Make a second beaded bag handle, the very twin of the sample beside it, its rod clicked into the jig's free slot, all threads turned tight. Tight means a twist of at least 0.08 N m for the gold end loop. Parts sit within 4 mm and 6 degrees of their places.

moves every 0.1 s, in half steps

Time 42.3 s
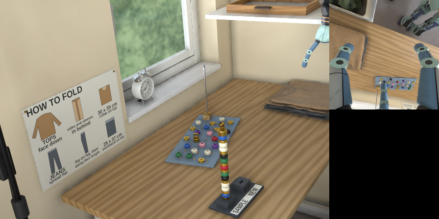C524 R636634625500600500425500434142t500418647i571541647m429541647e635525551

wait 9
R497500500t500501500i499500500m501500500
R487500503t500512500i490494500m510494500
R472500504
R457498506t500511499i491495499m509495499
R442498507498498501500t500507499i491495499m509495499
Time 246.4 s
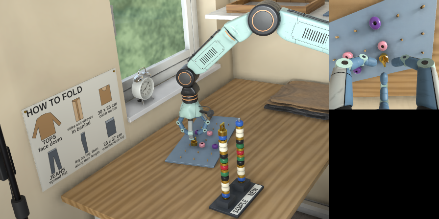C524 R507694621500600500406500465036t500474632i523513632m477513632e573579596

R499544498
R500540500
R500530500
R500520500
R500514500
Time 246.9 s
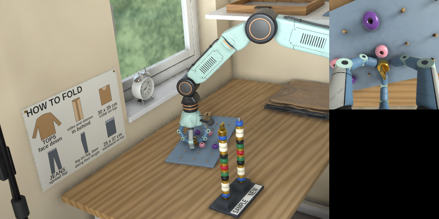C524 R507703621500600500406500465036t500474632i523513632m477513632e571585596

R500510500
hold
hold
Rt500505500i496498500m504498500
hold
hold
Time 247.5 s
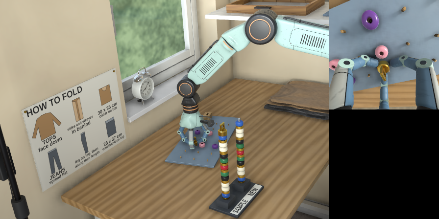C524 R507703621500600500406500465029t500478632i520512632m480511632e571586596

Rt500503500i496498500m504498500
Ri496498500
Rt500503500m504498500
Rt500503500i496498500
Rt500499500i500500501m504498500
Rt500500499i498499499m501499499
Rt500503498i496497497m504498497
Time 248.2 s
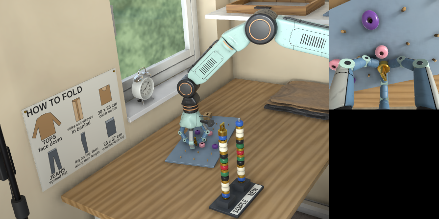C524 R507703621500600500406500465023t500479632i517509633m484509632e571586596

R502504499t500505497i493496495m506497495
Ri493497496m506497496
R500498500t500505498
R500490500
R500476497i494497497
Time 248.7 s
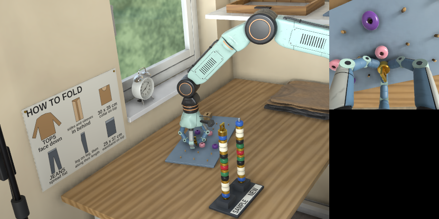C524 R507703621500600500406500465020t500481631i515509631m485509631e571586596

R502458496
R506440488502496499500
R511424476502488499500
R516416462500478500500
R521414453499470498500
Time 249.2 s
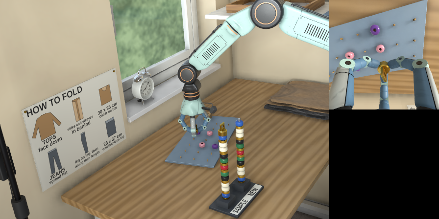C524 R509686616500600500410500457020t500481631i515509631m485509631e575571592

R524418446499466498500
R527422443499464498500
R527424438499464498500
R528426435500464500500
R529430434499464498500
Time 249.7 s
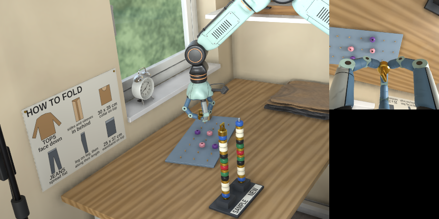C524 R516665600499600501429500429020t500481631i515509631m485509631e586551583

R531434432499464498500
R531436430499464498500
R531438427499466498500
R533442426499466498500
R533444423499464498500
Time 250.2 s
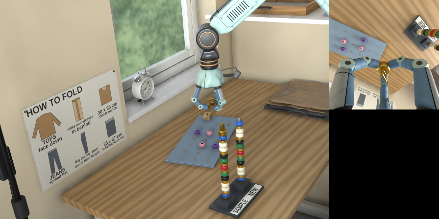C524 R525647580500600500456500410020t500481631i515509631m485509631e598538573

R534448420499464498500
R535452419499464498500
R537456418499464498500
R537462415499466498500
R537470418499468498500
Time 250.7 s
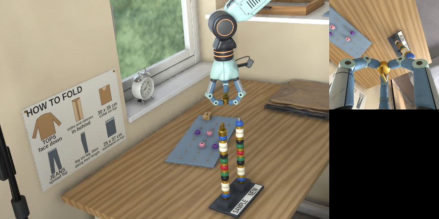C524 R534635557500600500489500401020t500481631i515509631m485509631e610529565

R532478424500474500500
R526488439500482500500
R518494455
R513498472
R506500488
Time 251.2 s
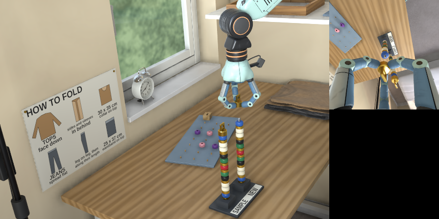C524 R541631542500600501502501400020t500481631i515509631m485509631e615527562

hold
R498500501499500498500
R500500500
hold
hold
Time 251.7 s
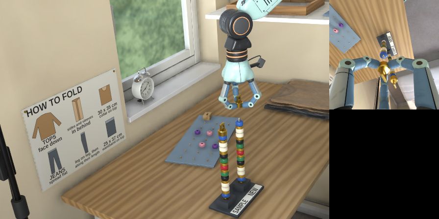C524 R541631542500600500502500400020t500481631i515509631m485509631e615527561

R500514500m505496498
R500526500500498500500
R498532501500496500500
R498530501498496501500
R501524502
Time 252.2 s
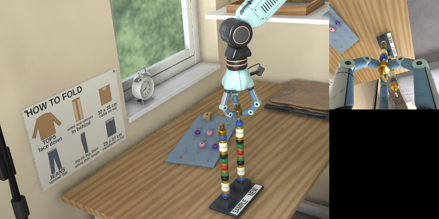C524 R541639542500600500505500400020t500481632i515509631m484509632e612528561

R503518500
R500514500
R500510500
R500508500
R500508500
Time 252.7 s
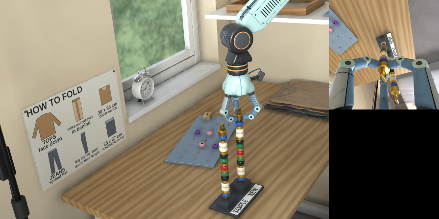C524 R541642542500600500505500400020t500481632i515509631m484509632e610529561

R500508500i494496497m507496496
R500506500
R500504500
hold
R500504500
hold
R500504500502504499500
R500504500502526499500
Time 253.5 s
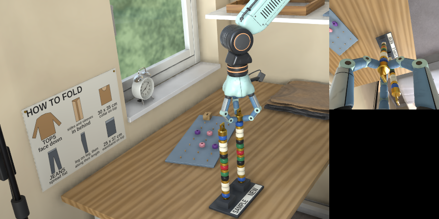C524 R541643542500600500501500400020t500481631i515508631m485509631e610530561

R500504500500552500500
R500504500500576500500
R498504501500592500500
R498504501500598500500
R500504500500602500500
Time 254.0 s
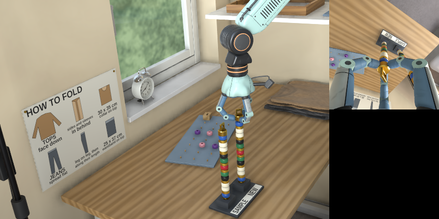C524 R541643542500600500430500428020t500481631i515508631m485509631e610530561

R501504502500600500500
R500504503500600500500
R501504502500600500500
R501504502500600500500
R501504502499600498500
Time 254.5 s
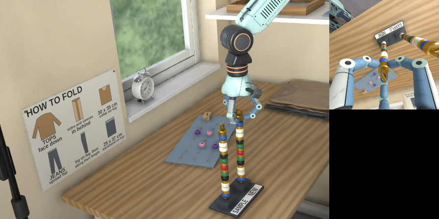C524 R540643542499600500401499513020t500481631i515508631m485509631e610530561

R501504502499600498500
R501504502500602500500
R501504502500602500500
R503504500500600500500
R503504500502600499500
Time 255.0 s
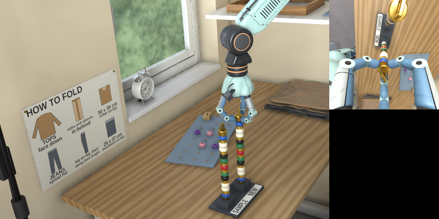C524 R540643543499600500452500588020t500481631i515508631m485509631e610530561

R503504500502600499500
R503504500500600500500
R503504500500600500500
R503504500500602500500
R503504500500600500500i493498497m505496497
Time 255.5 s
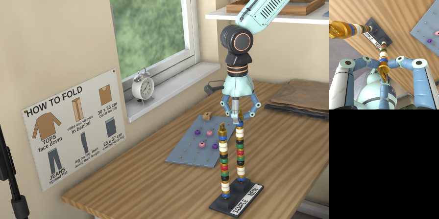C524 R541643543500600500542500591020t500481631i515508631m485509631e610529561

R502504499500596500500
R502504499500584500500
R502504499500564500500
R502504499502536499500
R502504499500514497500
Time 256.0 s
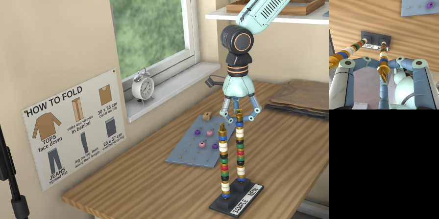C524 R541643543500600500584500554020t500481631i515509631m485508631e610529561

hold
R502504499500500500500
hold
hold
R502504499500498500500t500503499i495498497m504497497
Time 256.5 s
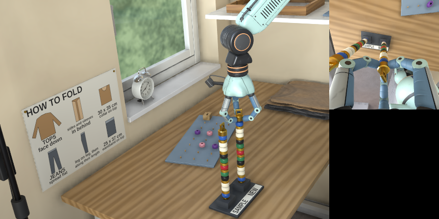C524 R541643543500600500585500553020t500481631i515509631m485508631e610529561

R502504499500496500500t500501499i498499499m502499499
R503504500500490500500t500499500i501500500m499500500
R503504500502480499500t500497500i503501500m497502500
R500504500500462497500t500495500i504503500m496503500
R500502500499440498500t500493502i507505501m493505501
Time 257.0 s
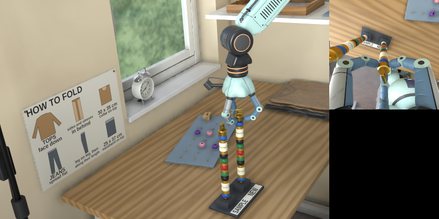C524 R541643543500600500570500571028t500477631i518510631m482511631e609530561

R500500500500416500500t500495501i506504501m495503501
R501498502500402500500t500498501i504502501
R498498501500396500500
R498500501498394501500
R500500500500394500500
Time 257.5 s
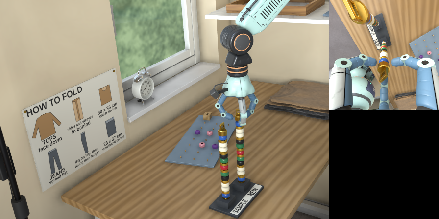C524 R541643543500600500494500600037t500473633i523513632m478513632e610530561

R500498500500394500500
R497498500499394498500
R497500500499392498500
R499500498500394500500
R499500498500394500500
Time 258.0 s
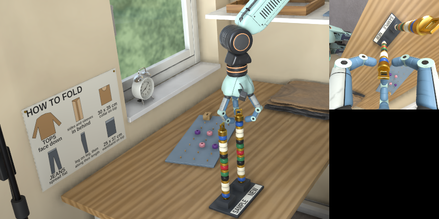C524 R540643543500600500408500539037t500473633i523513632m478513632e610530561

R500500497500394500500
R500500497500394500500
R500498500500394500500
R500498500500394500500
R502498499500394500500
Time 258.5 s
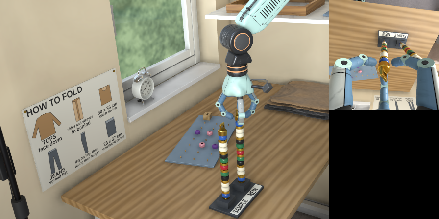C524 R540642542500600500417500444037t500473633i523513632m478513632e610530561

R500500497500394500500
R502500499500394500500
R502500499500394500500
R502498499500394500500
R500498500502394499500
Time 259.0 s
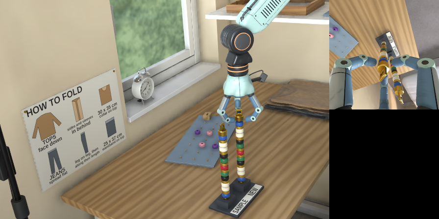C524 R541642542500600500503500400037t500473633i523513632m478513632e610529561

R501500502502394499500
R503500500500394500500
R501498502500394500500
R501498502500396500500
R500500500499412498500
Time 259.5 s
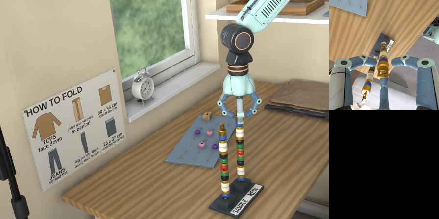C524 R541642542500600500585500447037t500473633i523513632m478513632e610529561

R500500500500432500500
R500500500500462500500
hold
hold
hold
Rt500507500i496498500m504498500
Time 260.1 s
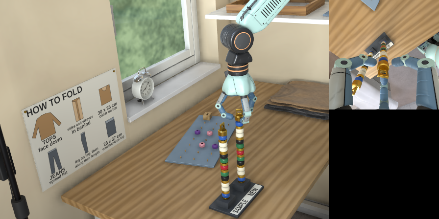C524 R541642542500600500595500468037t500473633i523513632m478513632e610529561

hold
Ri496498500
Rt500499500i496498500m504498500
Ri496498500m504498500
Ri496498500
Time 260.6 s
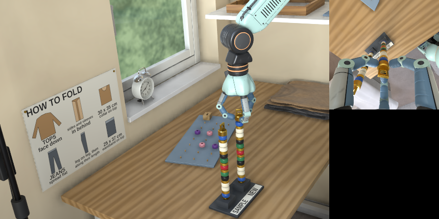C524 R541642542500600500595500468026t500478633i518510632m483510632e610529561

Ri496497500m504498500
Ri496497500m504498500
Rt500502499i499499499m501499499
Rt500504498i497498497m503498497
Rt500506497i494497495m506497495
Ri493496495m507496495
R500498500500514500500m506496496
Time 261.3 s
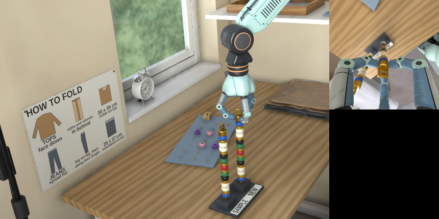C524 R541642542500600500595500468021t500479632i515509632m486509632e610529561

R500498500500542500500
R500498500500572500500
R498498501500594500500
R498498501500604500500
R498498501500606500500
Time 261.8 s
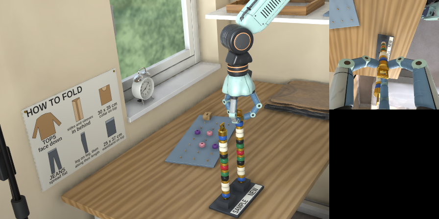C524 R541642542500600500544500410020t500479632i514509632m486509632e610529561

R498498501500608500500
R498498501500610500500
R498498501500608500500
R500498503500608500500
R500498503500608500500
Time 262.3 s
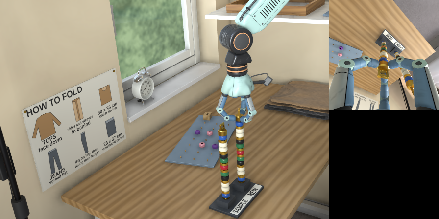C524 R540642542500600500446500416020t500479632i515509632m486509632e610529561

R500498503500608500500
R500498503500608500500
R501498502500608500500
R502498503500608500500
R502498503500608500500
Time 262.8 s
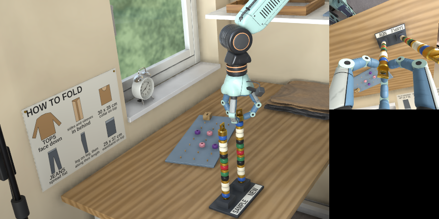C524 R540642542500600500400500502020t500479632i515509632m486509632e610530561

R502498503500608500500
R502498503500608500500i494497497m506497497
R504498502500610500500
R503498500500608500500
R503498500500608500500
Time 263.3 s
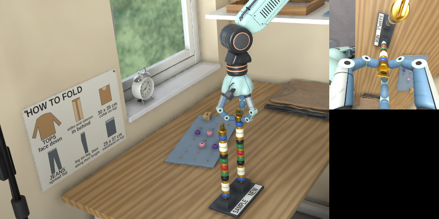C524 R540642543500600500449500586020t500479632i515509632m486510632e610529561

R503498500500608500500
R503498500500608500500
R503498500500610500500
R502498499502608499500
R502498499502608499500
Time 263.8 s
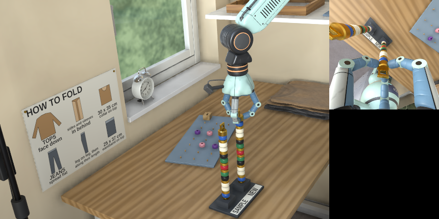C524 R541642543500600500547500588020t500479632i515509632m486510632e610529561

R502498499500598500500
R502498499500582500500
R502498499500556500500
R500498500500524500500
hold
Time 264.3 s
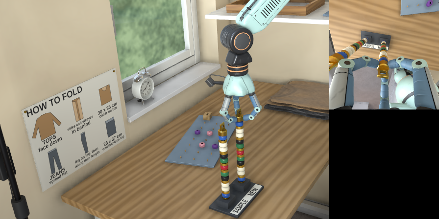C524 R541642543500600500585500553020t500479632i515509632m486510632e610529561

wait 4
R500496500
Ri493498496m505495496
hold
hold
R500498500500498500500t500502499i497498498m503498498
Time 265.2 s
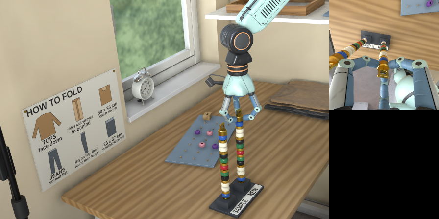C524 R541642543500600500585500553020t500479632i514510632m486509632e610529561

R500498500500496500500t500500501i500499500m501501500
R500496500500490500500t500498500i502501500m499502500
R500498500500482500500t500496500i504502500m497502500
R500500500500462500500t500492500i508504499m492504499
R500500500500440500500t500494500i508503500
